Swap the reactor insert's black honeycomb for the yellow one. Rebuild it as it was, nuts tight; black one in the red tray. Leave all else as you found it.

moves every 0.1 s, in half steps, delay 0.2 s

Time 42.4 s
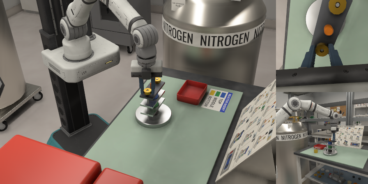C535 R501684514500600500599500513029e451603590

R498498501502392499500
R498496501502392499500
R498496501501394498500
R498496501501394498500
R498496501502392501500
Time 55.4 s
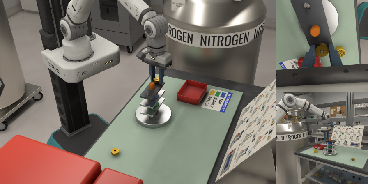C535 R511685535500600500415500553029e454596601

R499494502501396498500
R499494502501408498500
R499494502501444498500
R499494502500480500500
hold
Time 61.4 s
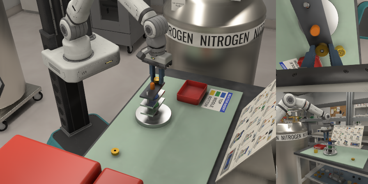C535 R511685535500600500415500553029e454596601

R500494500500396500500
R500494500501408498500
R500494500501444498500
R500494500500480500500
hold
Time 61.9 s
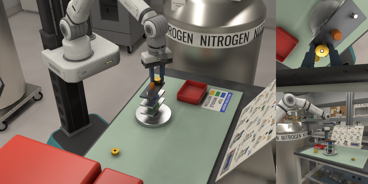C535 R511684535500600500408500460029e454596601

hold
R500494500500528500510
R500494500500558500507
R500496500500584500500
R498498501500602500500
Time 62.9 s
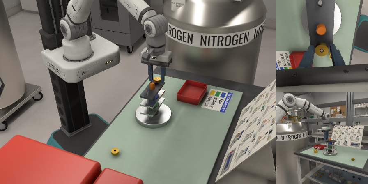C535 R511684535500600500418500557036e453596601

R499500502499612502500
R499500502500612500500
R500500500500610500500
R500500500500610500500
R500500500500612500500
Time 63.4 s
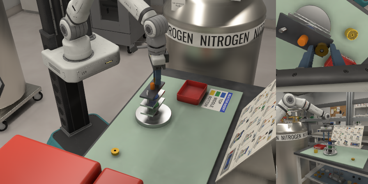C535 R511684535500600500507500600036e454596601

R500500500500612500500
R498500499499610502500
R500500500501610502500
R499500502500612500500
R500500500500612500500
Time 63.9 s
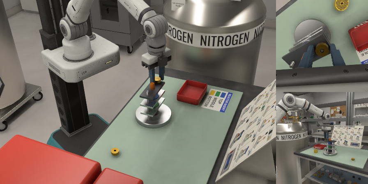C535 R511684535500600500590500545036e454596601

R500498500500610500500
R500500500500610500500
R500500500499612502500
R500500500499612502500
R500500500500612500500
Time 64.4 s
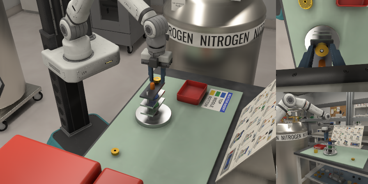C535 R511684535500600500584500445036e454596601

R499500502500610500500
R498498501499608502500
R500500500499592502500
R500500500498568499480
R500500500498526499500
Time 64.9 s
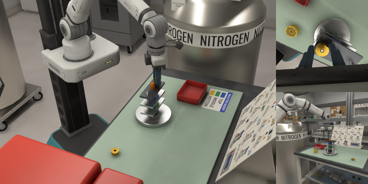C535 R511684535500600500497500400036e454596601

R500498500500480500500
R500500500500434500500
R500498500500404500500
R500498500500392500500
R500498500501388498500
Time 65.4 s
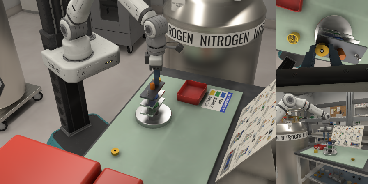C535 R511684535500600500499500400028e454596601

R500498500502388499500
R500498500502388501500
R500498500500388500500
R499498502500390500500
R499498502500390500500
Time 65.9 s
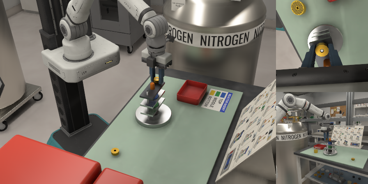C535 R511684535500600500591500458028e454596601

R499498502501388498500
R499498502502388499500
R500498500500388500500
R500498500500388500500
R500496500500390500500
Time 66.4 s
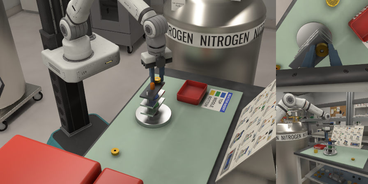C535 R511684535500600500588500548027e454596601

R500496500501390498500
R500496500501388498500
R500496500501388498500
R500496500502388499500
R500496500502388499500
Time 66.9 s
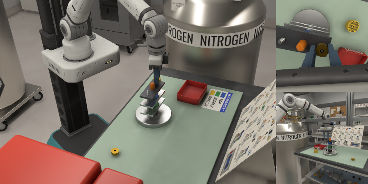C535 R511684535500600500503500600027e454596601

R500496500502390499500
R500496500502390499500
R500496500502388499500
R500496500501388498500
R500496500500390500500
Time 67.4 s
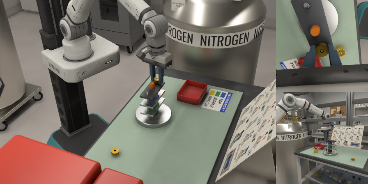C535 R511684535500600500410500544027e454596601

R500494500500396500500
R500494500501408498500
R500494500501444498500
hold
hold
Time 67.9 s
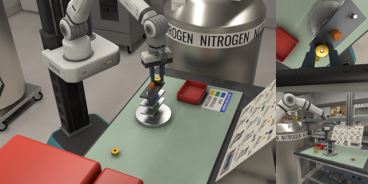C535 R511684535500600499411500455027e454596601

R500494500502500501500
hold
hold
R500496500500528500510
R500496500500558500509
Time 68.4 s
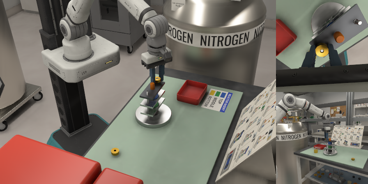C535 R511684535500600500412500452027e454596601

R500496500500584500500
R498500501500602500500
R498502501500610500500
R499500502499610502500
R500500500499610502500
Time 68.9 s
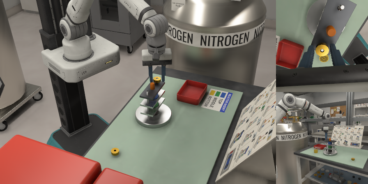C535 R511684535500600500402500518036e453595601

R500500500500612500500
R500500500500612500500
R499500502500610500500
R499500502499610502500
R500500500499612502500
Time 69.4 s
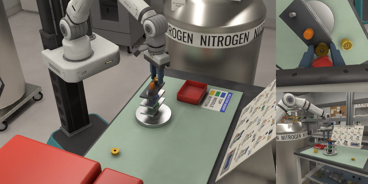C535 R511684535500600500466500594036e453595601

R500500500500612500500
R500500500500610500500
R498500499500610500500
R500500500500612500500
R500500500500612500500
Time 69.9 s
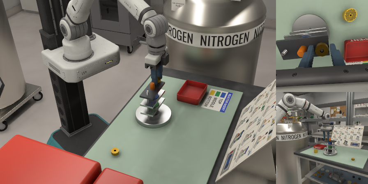C535 R511684535500600500564500577036e454596601

R500500500500610500500
R500500500500610500500
R500500500499612502500
R499500502499612502500
R499500502500612500500
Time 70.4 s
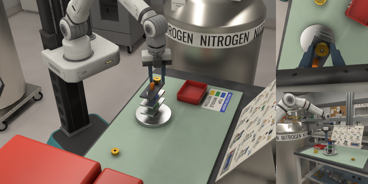C535 R511684535500600500599500484036e454596601

R500500500500612500500
R500500500500610500500
R500500500500610500500
R500498500500608500500
R498498499499592502500
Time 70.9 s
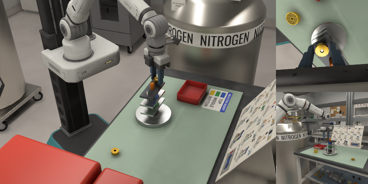C535 R511684535500600500545500411036e454596601

R500500500499568502480
R500500500500526500500
R500500500500480500500
R500498500500434500500
R500498500501404498500
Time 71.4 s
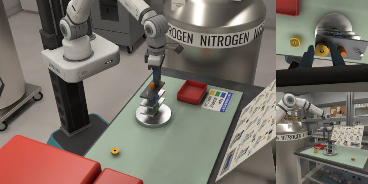C535 R511684535500600500480500402029e454596601

R500498500501392498500
R500498500500388500500
R500498500500388500500
R500498500501388498500
R500498500501388498500
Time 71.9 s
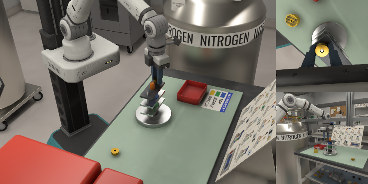C535 R511684535500600500557500418028e454596601

R500498500501390498500
R500498500501390498500
R500498500501388498500
R500498500501388498500
R500498500501388498500
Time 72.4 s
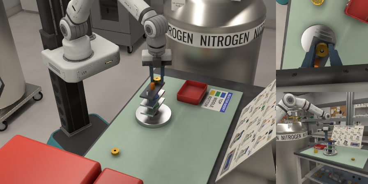C535 R511684535500600500600500508028e454596601

R499498502501390498500
R499496502501390498500
R500496500500388500500
R498496499500388500500
R498496499502388501500
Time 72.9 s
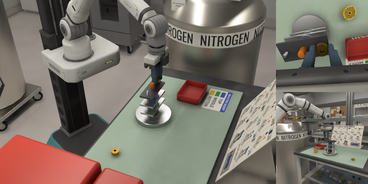C535 R511684535500600500534500594028e454596601

R498496499502388501500
R498496499501390498500
R498496499501390498500
R498496499500388500500
R498496499500388500500
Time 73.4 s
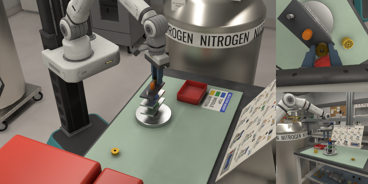C535 R511684535500600500436500577028e453596601

R498496499500388500500
R500496500501390498500
R500496500501396498500
R500494500501408498500
R500496500500444500500
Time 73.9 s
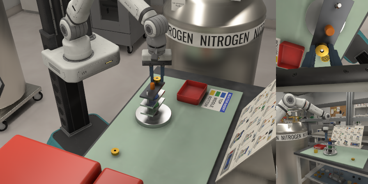C535 R511684535500600500401500484028e454596601

hold
hold
hold
R500496500498526499510
R500496500498556499508
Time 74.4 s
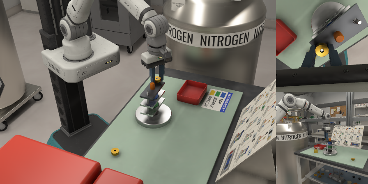C535 R511684535499600500412500452028e454596601

R499496502500582500500
R499500502500600500500
R498502499500606500500
R498500499499608502500
R500500500499608502500
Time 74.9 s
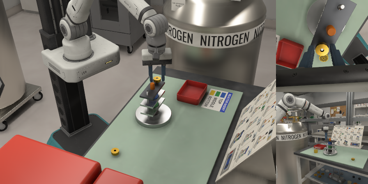C535 R511683535500600500400500507036e453595601

R502500501500608500500
R500500500500608500500
R498500499499608502500
R500500500499608502500
R499500502500608500500
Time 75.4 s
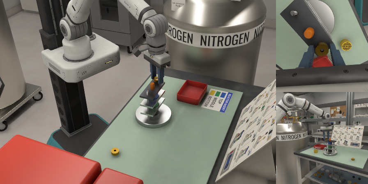C535 R511683535500600500462500593036e453596601

R499500502500608500500
R500500500500610500500
R500500500500610500500
R500500500500608500500
R500498500499608502500
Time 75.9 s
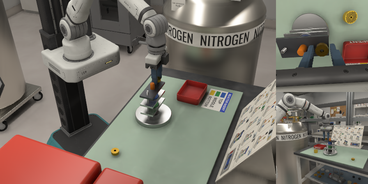C535 R511684535500600500551500586036e453595601

R500500500499608502500
R500500500500608500500
R498500499500608500500
R500500500500608500500
R500500500500608500500
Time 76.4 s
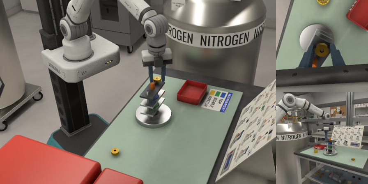C535 R511684535500600500600500492036e454596601

R499500502500608500500
R499500502499608502500
R500500500499608502500
R500500500500608500500
R500500500500608500500
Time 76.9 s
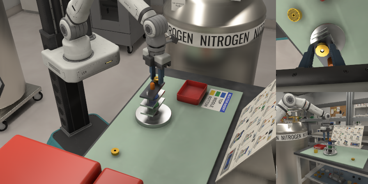C535 R511684535500600500555500416036e454596601

R500498500499606502500
R500500500499592502500
R500500500500568500480
R498500499500524500500
R500498500498480499500
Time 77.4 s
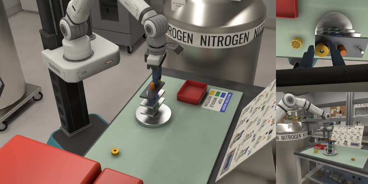C535 R511684535500600500463500407036e454596601

R500498500498436499500
R500498500500406500500
R500498500500394500500
R500498500501392498500
R500498500502392499500
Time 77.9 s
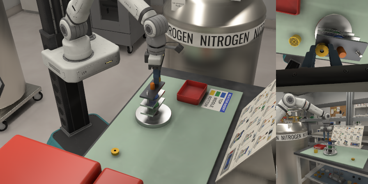C535 R511684535500600500500500400027e454596601

R500498500501392498500
R500498500501390498500
R500498500502390501500
R500498500502392499500
R500498500502392499500
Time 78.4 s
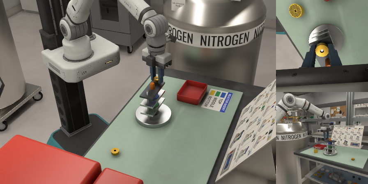C535 R511684535500600499586500448027e454596601

R500498500502392501500
R500498500501392498500
R500496500501392498500
R500496500502392499500
R500496500502392499500
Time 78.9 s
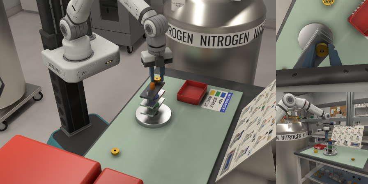C535 R511684535500600499589500545027e454595601

R500496500501392498500
R500496500501390498500
R500496500502390499500
R500496500502392499500
R500496500502392499500
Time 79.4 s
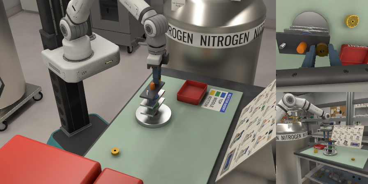C535 R511684535500600499519501598027e454595601

R500496500502392499500
R500496500502392499500
R500496500502392499500
R500496500501392498500
R500496500501392498500
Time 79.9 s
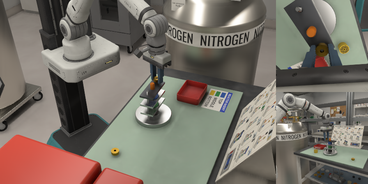C535 R511684535500600500426500568027e454595601

R500496500500392500500
R500494500501396498500
R499496502502408499500
R498500501500444500500
hold
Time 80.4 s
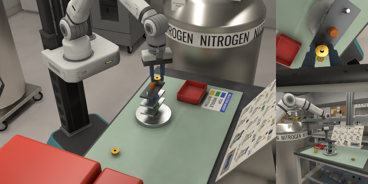C535 R511683535500600500406500466027e453595601

R500500500500498500500
R500498500
R500496500
R499476502500502500500
R500458506500508500500
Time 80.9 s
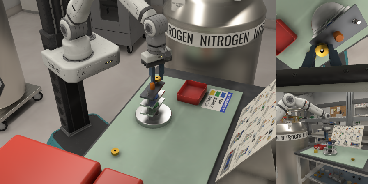C535 R511683535500600500412500452027e453595601

R508472539500518500500
R515498573500526500500
R520516593499530502500
R519528598499530502500
R518544594500532500500
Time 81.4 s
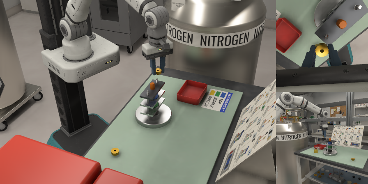C535 R513678543500600500407500463027e452591607

R518556586500534500500
R515570573502532501500
R512582561502532501500
R511590553500532500500
R510592546500530500500
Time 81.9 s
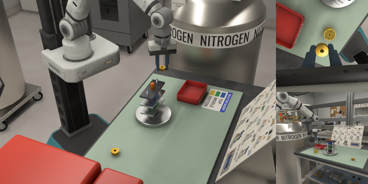C535 R518691566499600499400499492027e454588616

R508586539500524500500
R505576528501518498500
R502558515501510498500
R499538504500504500500
R500518500
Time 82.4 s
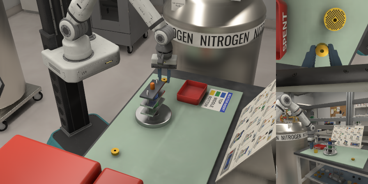C535 R521717578500600500402500518027e465595615

hold
hold
R499502502500500500513
hold
hold
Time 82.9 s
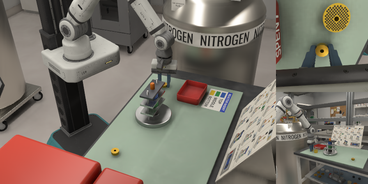C535 R521720578500600500402500519027e466596614

R500500500
hold
hold
R499488498
R499466496498500501500
R495446482489500501494
